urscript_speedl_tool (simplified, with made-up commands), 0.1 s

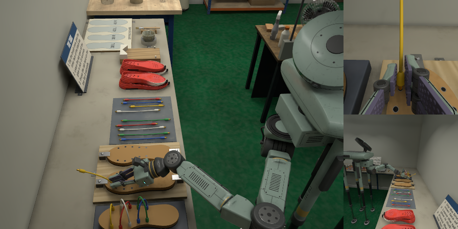R -185 955 689, -91 41 -7, -9 -1 100, 11. Base. Camera 1027, 2 66 75, 100 -3 0

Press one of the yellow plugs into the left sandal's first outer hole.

speedl(in_tool([-0.008, 0.000, -0.023, 0.00, 0.00, 0.00]), a=5)
rq_move(255)
set_base([0.000, 0.000, 0.00])
